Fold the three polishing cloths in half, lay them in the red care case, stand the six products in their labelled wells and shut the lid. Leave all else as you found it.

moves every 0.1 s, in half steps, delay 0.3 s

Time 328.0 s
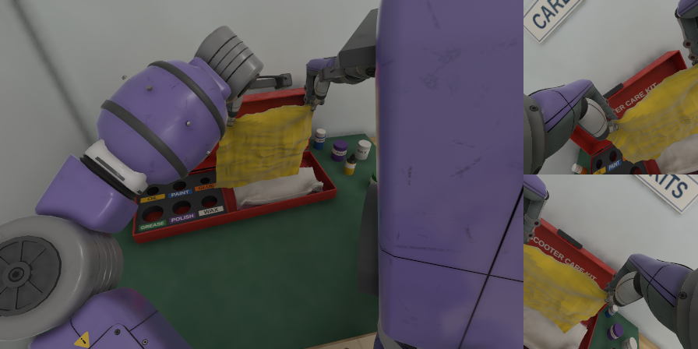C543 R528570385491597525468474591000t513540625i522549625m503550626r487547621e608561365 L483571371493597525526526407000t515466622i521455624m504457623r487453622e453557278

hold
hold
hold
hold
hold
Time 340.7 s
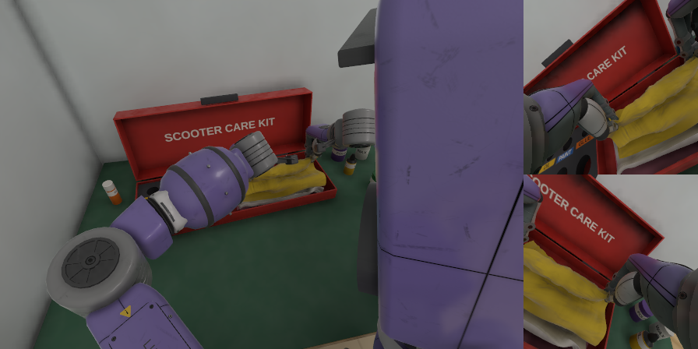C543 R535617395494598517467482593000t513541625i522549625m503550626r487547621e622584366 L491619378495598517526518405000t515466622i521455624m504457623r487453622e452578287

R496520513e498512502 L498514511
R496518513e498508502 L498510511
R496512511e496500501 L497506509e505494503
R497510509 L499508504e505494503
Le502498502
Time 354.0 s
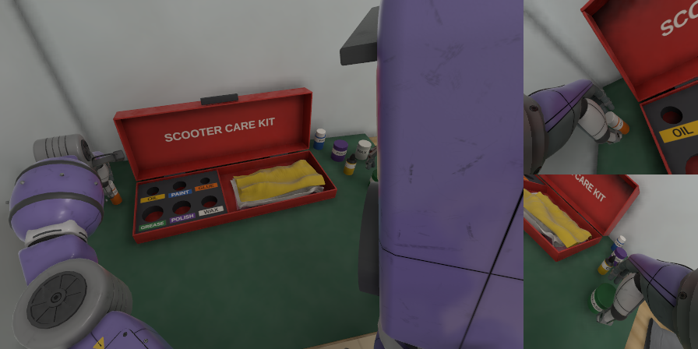C543 R585624384498600503448496585068t515505625i524588625m506588626r490540566e660597323 L401622369498600504546505411044t515482625i521424626m504424625r487423622e446584279

L500502500
hold
hold
Rt500503500i500496500m500495500 Lt500494500i500506500m500505500r500505500
hold
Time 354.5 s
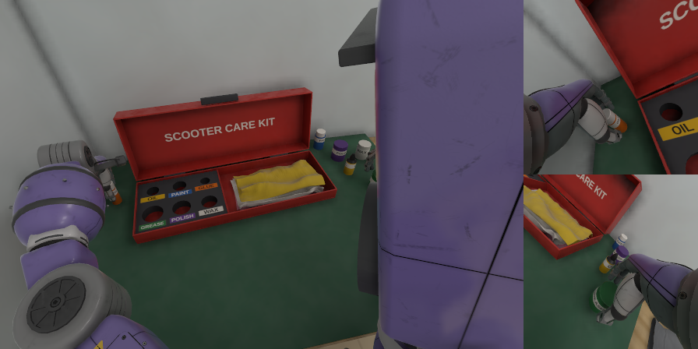C543 R585626384498600503448496585068t515505625i524588625m506588626r490540566e661596323 L401625369498600504546505412044t515482625i521424626m504424625r487423622e445585278

Rt500503500i500495500m500495500 Lt500494500i500506500m500505500r500505500
Rt500503500i500495500m501495500 Lt500495500i500506500m500505500r500505500
Rt500503500i500495500m501495500 Lt500495500i500506500m500505500r500505500
Rt500503500i500495500m500495500 Lt500495500i500506500m500505500r500505500
Rt500504500i500495500m500494500 Lt500495500i500506500m500505500r500505500
Ri500495500m500494500 Lt500500499i500502499m500505500r500505500
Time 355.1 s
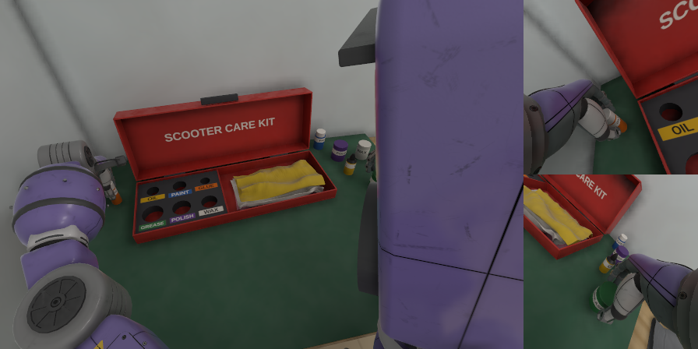C543 R585626384498600503448496585059t515508625i523582626m506582626r490540566e661596323 L401625369498600504546505412029t515475625i521431626m504430625r487430622e445585279

Rt500504500i500495500m500494500 Li500501499m500505500r500505500
Rt500504500i500495500m500499500 Lm500505500r500505500
Rt500500499i500494500 Lm500505500r500505500
Rt500505500i500498500m500496499 Lt501493499i500503499m500500499r500503500
Rt501512499i499496499m500493498r500500498 Lt501486497i500507498m500501498
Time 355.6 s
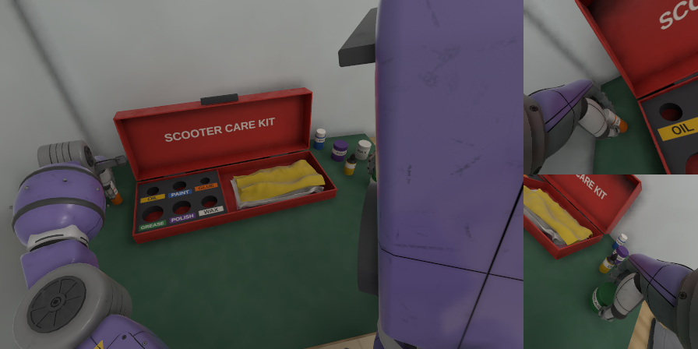C543 R585625384498600503448496585047t515513625i523575626m506574626r490540566e661596323 L401625369498600504546505412021t515473624i521436625m504438625r487438622e445585279

Rt501519497i499494498m500491497r500500497 Lt501481495i500509497m500503498
Rt501519497i499493498r500500497 Lt500489497i500506498
Rt501520497i499490498m499489497r500500497
Rt501519497r500500497 Li499507498
Rr500500497
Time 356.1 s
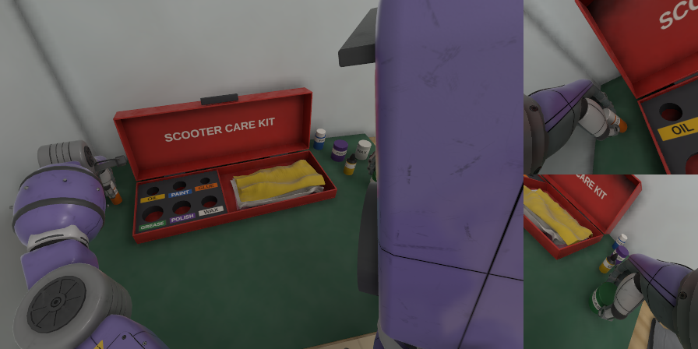C543 R585626384498600503448496585044t515514625i523573625m507572625r490540564e661596323 L401625369498600504546505412018t515471624i521437625m504439625r487443622e445585279

Rm500490497r500501497
hold
Rr500501498
R500494500 L500492500
R500480500t500519497r500501498 L500480500
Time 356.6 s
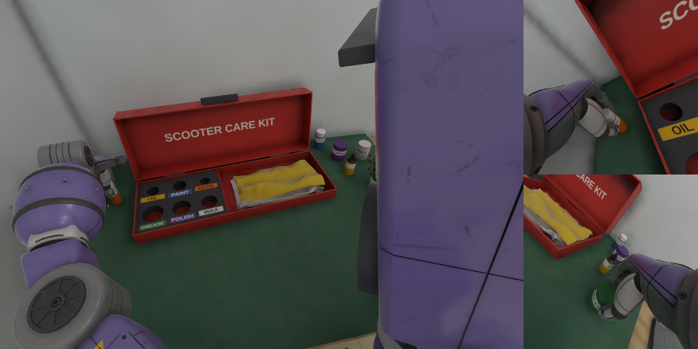C543 R585626384498600503448496585043t515514624i523572625m506572625r490541559e661596323 L401625369498600504546505412018t515471624i521437625m503439625r487443622e445585279

R498466500 L503466495
R498458498 L507456491500502502500
R495456497 L514450484
R491458495 L522452476500502500500
R487466494 L533462476500504498500
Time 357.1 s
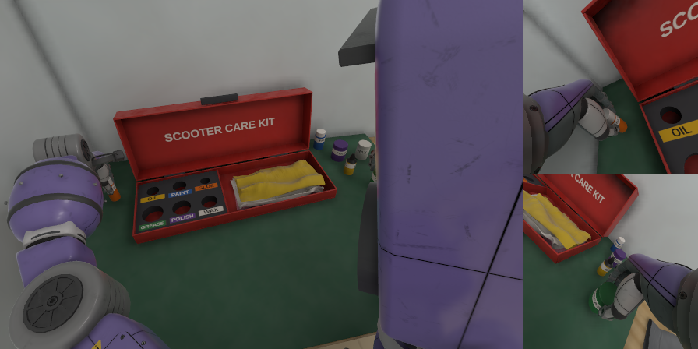C543 R585621385498600503448496585043t515514624i523572625m506572625r490543556e660596324 L401620368498600504546505411018t515471624i521437625m503439625r487443622e445583278

R483476493 L544478485500506500500t501489497
R482484491 L552486496t501490497
R482490491498498498500 L557492503500504500500t501489497e493492485
R482492491 L558494509500504498500t501490497e499488494
R485494492500498500500 L555498513500504498500t501489497i499508498m501504498
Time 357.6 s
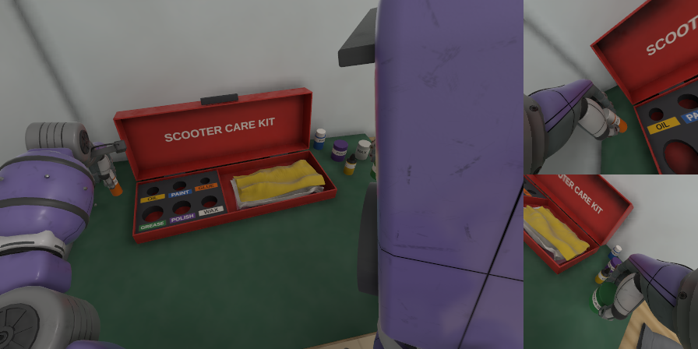C543 R582612383498600503448496585043t515514624i523572625m506572625r490543556e658594329 L409610363497600505543506410018t515471624i521437625m503439625r487443622e441579270

R484496490 L556496517500506498500t501490498i499507499
R484498490 L556500519i500507498
R483498493500498500500 L554500521500504500500m500503499
R483498495 L553502524500506500500
R485498494 L553502524500506500500
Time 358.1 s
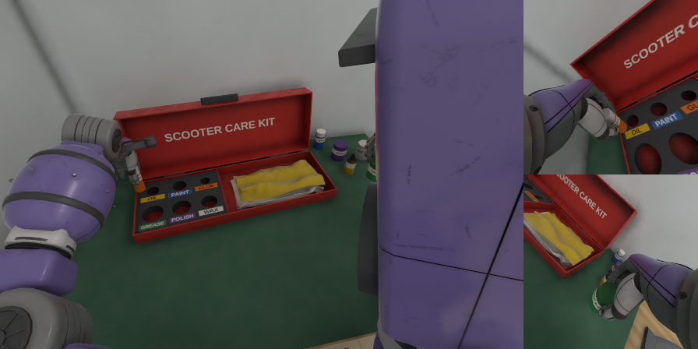C543 R578610380498600503447497585043t515514624i523572625m506572625r490543556e656592333 L424609366498600505540505408018t515471624i521437625m504439625r487443622e440578268

R485496494 L553502524500506500500
R485498494500498500500 L553500524e513488518
R485498494e489500510 L553502524500504500500e516488522
R487498494 L553502524500504500500
R485498494 L553506524
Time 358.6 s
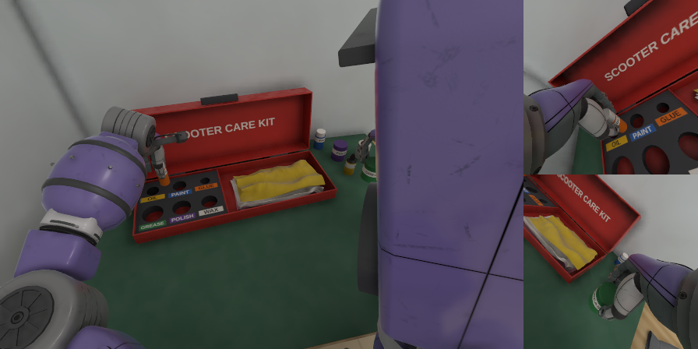C543 R573610379498600503446497584043t515514624i523572625m506572625r490543556e655591336 L438610372498600505535505407018t515471624i521437625m504439625r487443622e443578273

R483498495 L553502524
R483500495 L553508526
R481500493 L549514524
R481500493 L542520523
R483500495 L531522515
